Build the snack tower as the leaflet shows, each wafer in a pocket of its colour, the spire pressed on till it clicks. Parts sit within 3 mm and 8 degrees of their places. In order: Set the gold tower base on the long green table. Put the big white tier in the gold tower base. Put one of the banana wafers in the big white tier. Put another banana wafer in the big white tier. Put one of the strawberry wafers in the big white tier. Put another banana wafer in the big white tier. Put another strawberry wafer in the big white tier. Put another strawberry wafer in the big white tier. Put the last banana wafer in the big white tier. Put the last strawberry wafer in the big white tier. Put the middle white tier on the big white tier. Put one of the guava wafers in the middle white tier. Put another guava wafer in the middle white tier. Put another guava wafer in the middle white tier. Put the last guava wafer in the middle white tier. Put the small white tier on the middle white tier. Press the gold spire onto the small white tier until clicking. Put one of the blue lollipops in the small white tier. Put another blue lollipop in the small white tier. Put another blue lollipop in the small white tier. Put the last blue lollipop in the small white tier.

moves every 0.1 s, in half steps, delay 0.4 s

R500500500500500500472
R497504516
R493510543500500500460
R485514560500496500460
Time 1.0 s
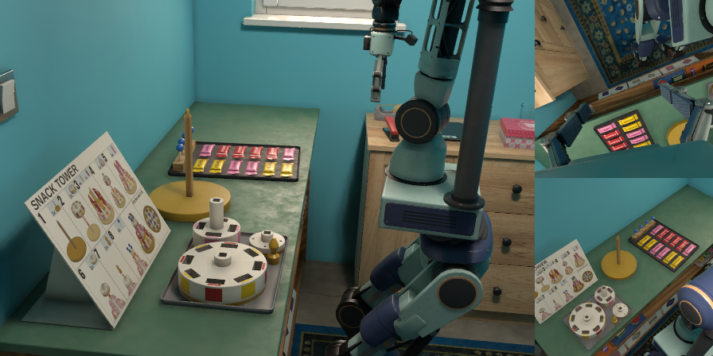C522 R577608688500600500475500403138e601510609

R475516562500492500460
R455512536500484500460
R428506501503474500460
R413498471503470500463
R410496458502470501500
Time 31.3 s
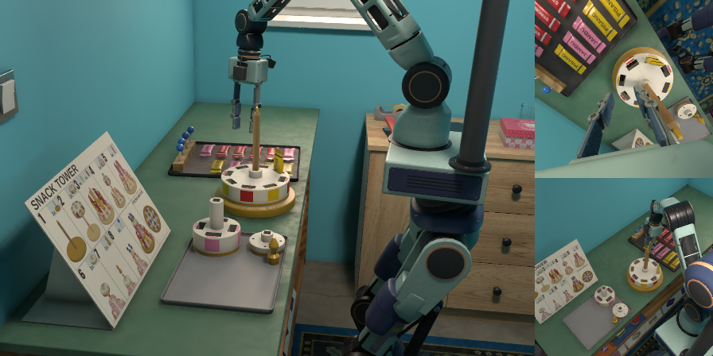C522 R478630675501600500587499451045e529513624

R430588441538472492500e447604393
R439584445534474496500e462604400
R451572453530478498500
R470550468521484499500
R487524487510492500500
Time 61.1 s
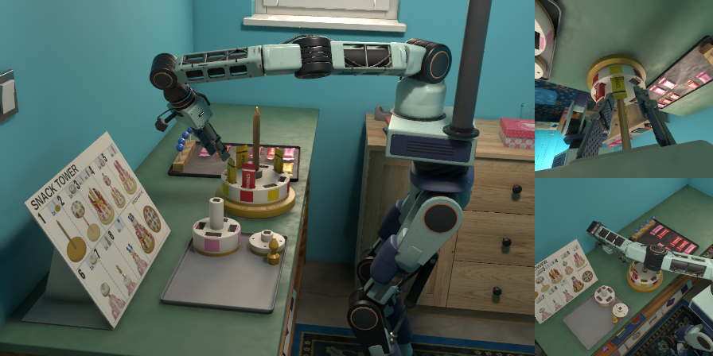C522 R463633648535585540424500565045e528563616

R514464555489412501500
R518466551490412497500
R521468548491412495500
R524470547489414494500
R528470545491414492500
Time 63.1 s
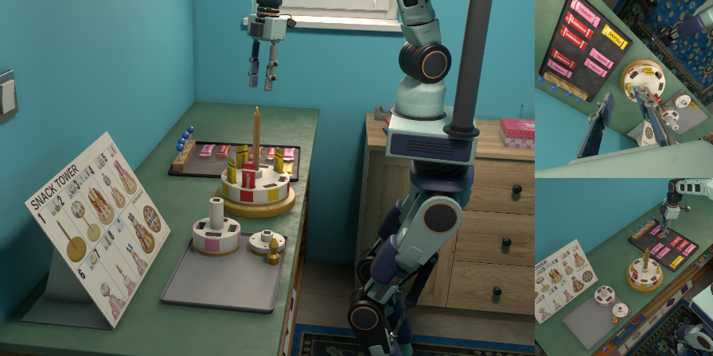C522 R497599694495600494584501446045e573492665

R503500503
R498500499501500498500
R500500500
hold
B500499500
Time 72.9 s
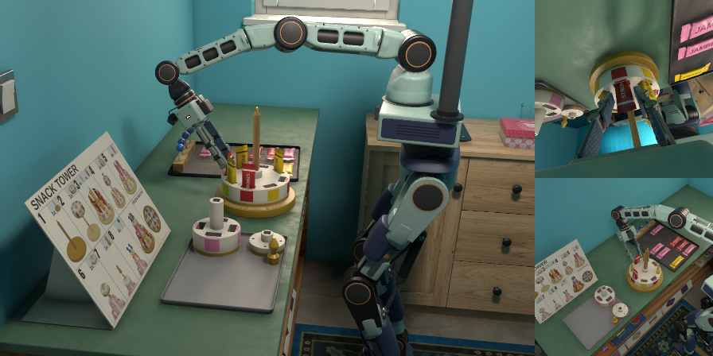C522 R469648665556582488522499597045e512566691

R495470550511530527500
R495492570515538535500
R493510585520546542500e571378529
R492530599529556547500
R491544606539562547500
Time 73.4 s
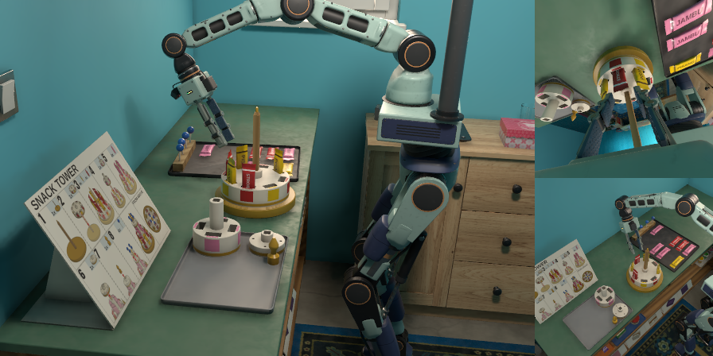C522 R468634671543589485536498593045e518541699

R493550607547562543500
R494554603552562537500
R495558601556562532500
R494562603560560525500
R494564606563560517500e453626349
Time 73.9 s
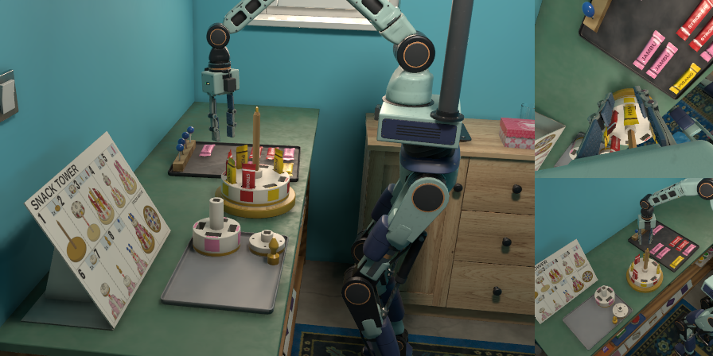C522 R466642698498600505579499561045e535516698

R493558597561556511500e451654373
R494548580555548506500e454660420
R498532550537530502500
R499516520517512501500
hold
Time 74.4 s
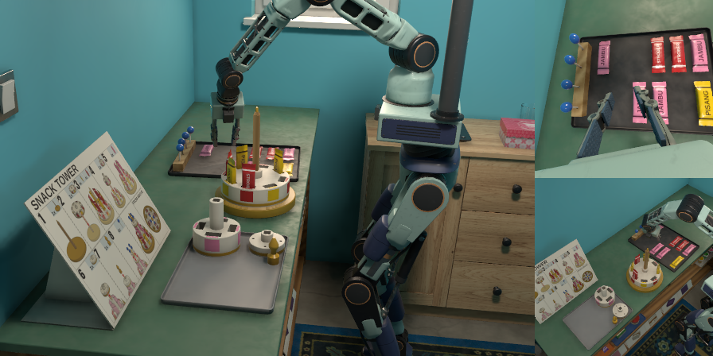C522 R465658727497581558600499507045e526539666

hold
hold
hold
B499499500
B493494500
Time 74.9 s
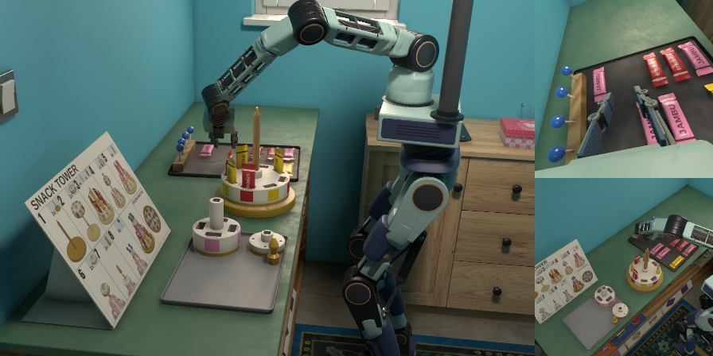C522 R465662734505571570600500493045e522554661

B483486500
B474478500
B468473500
B467471500
B469474500
R500500500 B476479500
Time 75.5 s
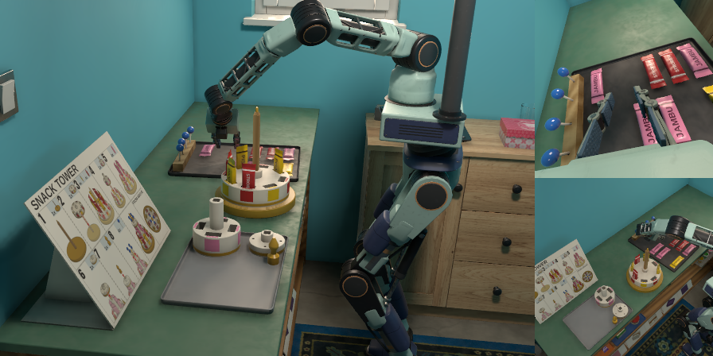C522 R470662736505571571600500493045e530554665

B484486500
hold
hold
R498506499500500500497 B500500500
R497530497
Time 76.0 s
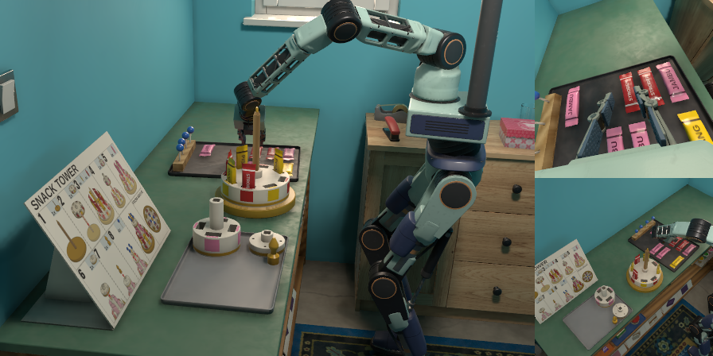C522 R490662746505571570600500493045e548554673

R495554496500502500500
R494556495
R497540497
R502520501
hold
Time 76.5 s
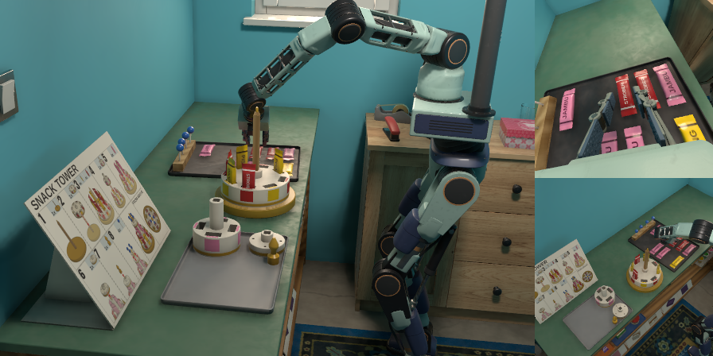C522 R490666746505571570600500493042e546559674

hold
R500500500500498500489
hold
R500500500500500500500
hold
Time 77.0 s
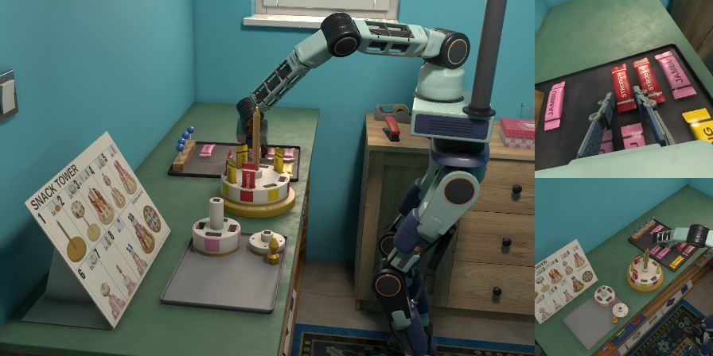C522 R489673745506571571600500492042e545563674

hold
hold
R498470499494500501500
R499436492487502500500
R504410467468504502500
R509402441448506504500
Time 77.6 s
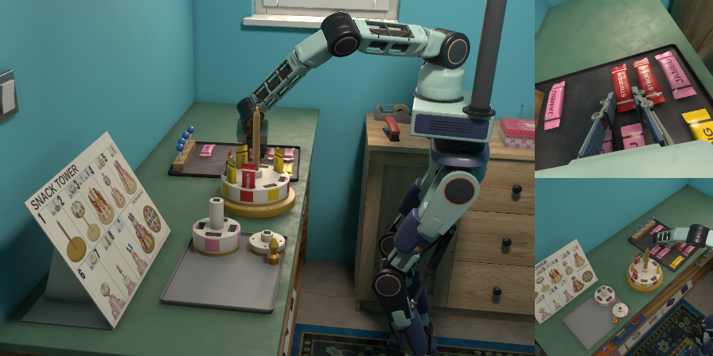C522 R489673745505571571600500492035e546563674

R511402419434508506500e546348599
R511412406427508505500
R510422395423508507500
R510428389420508510500
R512432384417508513500
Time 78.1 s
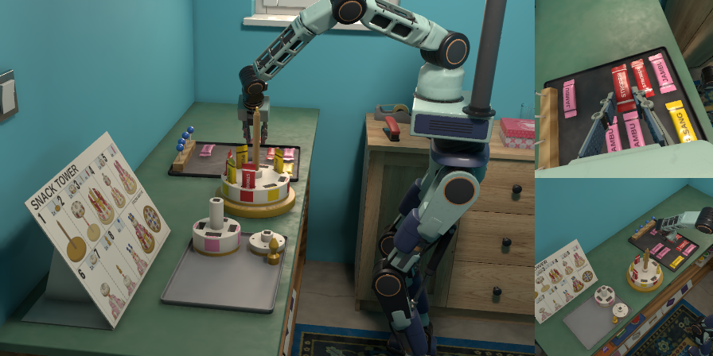C522 R491654736504588547599501490035e553530689

R511440378417506513500
R512456374419506514500e521490594
R511474378422508514500e506512592
R507508415439506512500e486536584
R501536457462504508500e473550568
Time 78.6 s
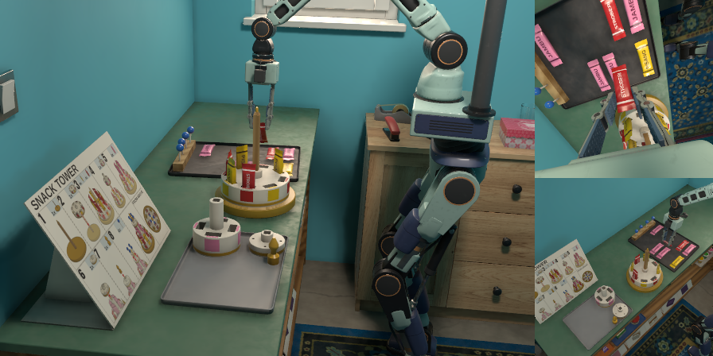C522 R494634706495597477598501482035e567511718

R499530482481502505500
hold
hold
R500502500
hold
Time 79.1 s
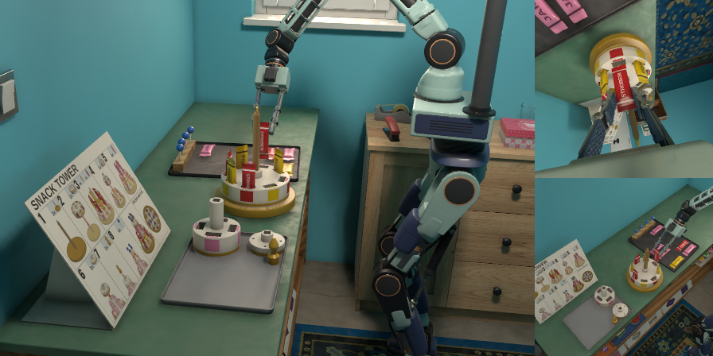C522 R496634683484572432597500478035e564518737

R498510499498500499500
R500518497
R501522498
R500520500
R500526500500502500500
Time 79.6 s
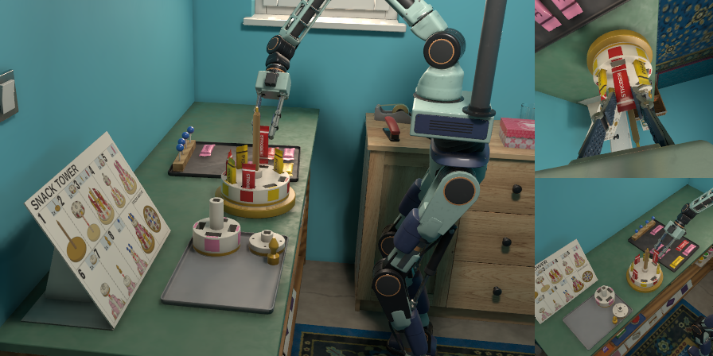C522 R496635683484571431597501478035e564519737

R500534500
R500538500
R500536500
R500528500
R500518500
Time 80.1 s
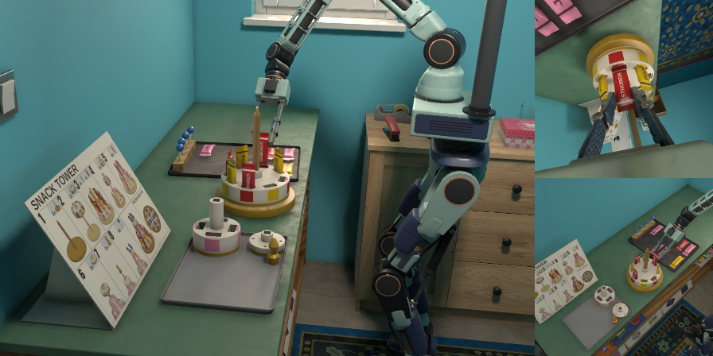C522 R496642683484570431597500477035e560524740

R500510500
R500506500
hold
hold
R500500500
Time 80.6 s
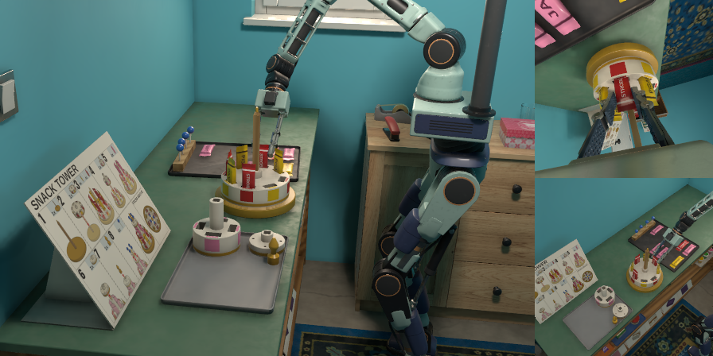C522 R496649683484570431597500477035e557528742

hold
hold
hold
R500500500500500500510
hold
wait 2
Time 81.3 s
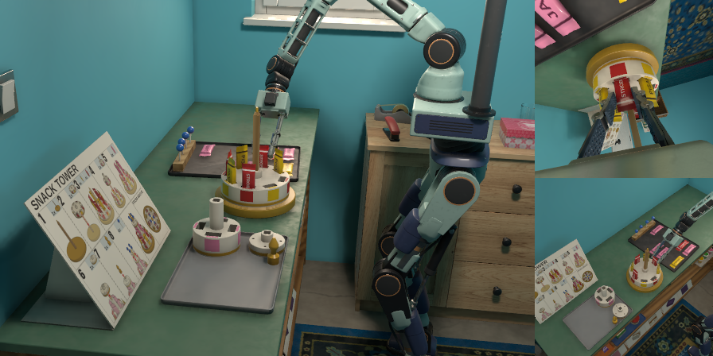C522 R496649683483570431597500477035e558528742

R502494507
R506478525
R507464542501506498500
R511462547511520496500
R513472544519538492500
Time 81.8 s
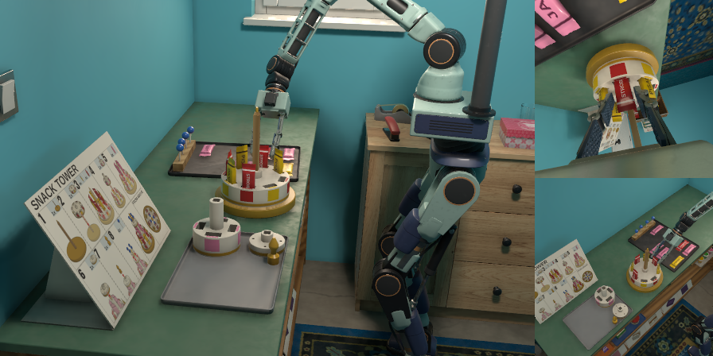C522 R496649683483570431597500477045e558528742

R514486543526558487500
R516500544528568481500
R515510538526566477500
R515514533524562476500
R513514526519556477500
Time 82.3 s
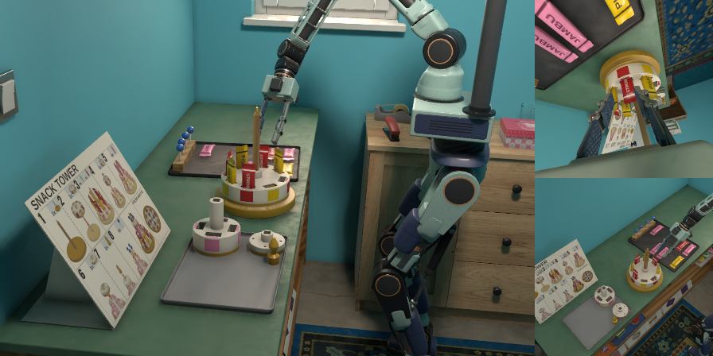C522 R499641695470580447587500450045e570513738

R511512522515552479500
R511514522512552476500
R511514522511552473500
R514518524510558469500
R514518527506566467500e472552395
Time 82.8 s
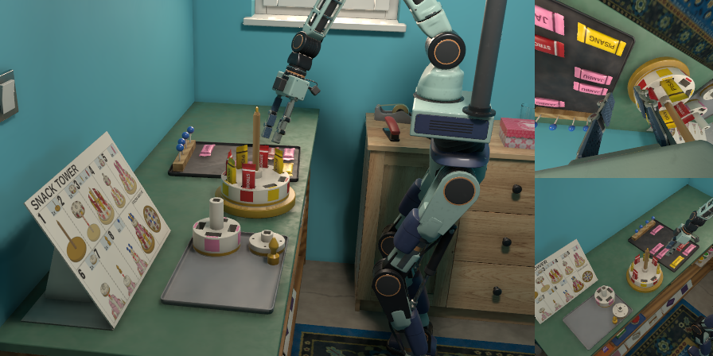C522 R504644704469593483545499411045e573505712

R516520528502570463500e460562422
R516522525497572462500e451566458
R517524527490572464500e444564493
R517524527486572466500e442560520
R517524527481572469500e444554544
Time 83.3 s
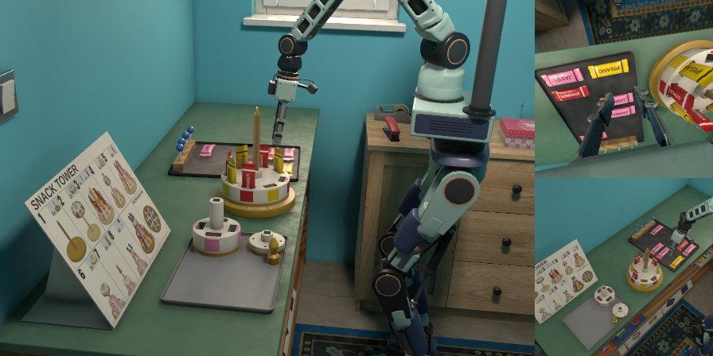C522 R508648711494600499487498401045e567515684

R516524525476572473500e448548564
R516524525470574476500e454542579
R517524524467572481500e464536586
R517526524466574485500
R514524524466572491500
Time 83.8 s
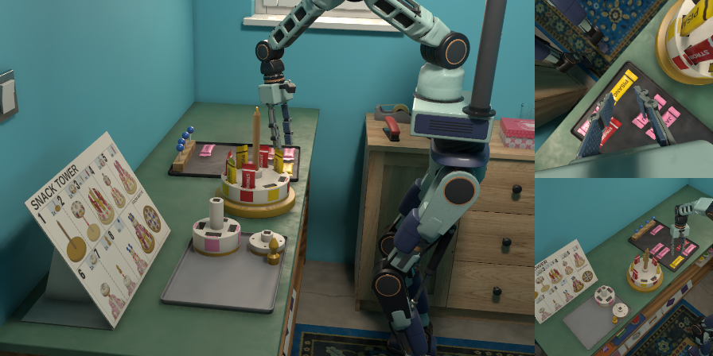C522 R512655718519596479426500433045e552531691

R509520520468564495500
R506514515473550499500
R504508508484528500500
R503502503496510502500
hold
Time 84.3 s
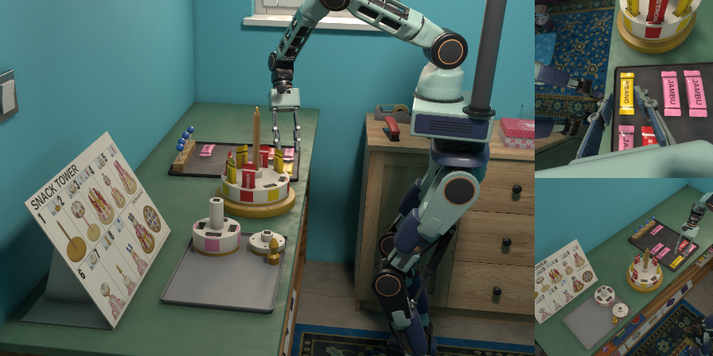C522 R516661724503581441400500494045e545539716

hold
R499530502501500498496e487528500
R497558503e481548508
R497556503e484546510
R499538502
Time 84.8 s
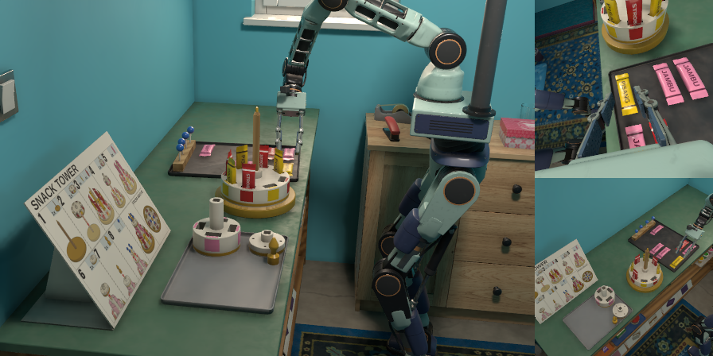C522 R516662725495576436400499508045e545540721

R500520500
hold
hold
R500500500500500500490
hold
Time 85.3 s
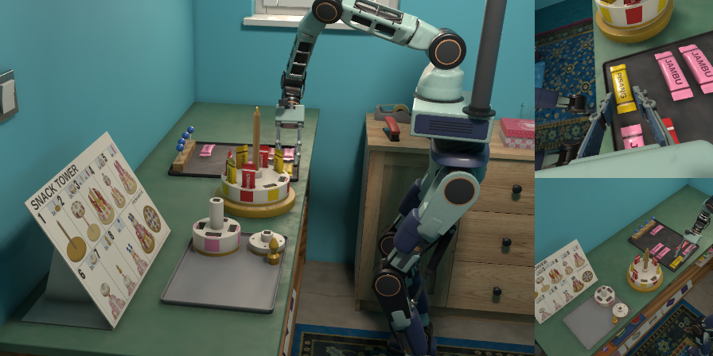C522 R516674726495577436400500507041e542550723

hold
hold
hold
hold
R501468498503498500500
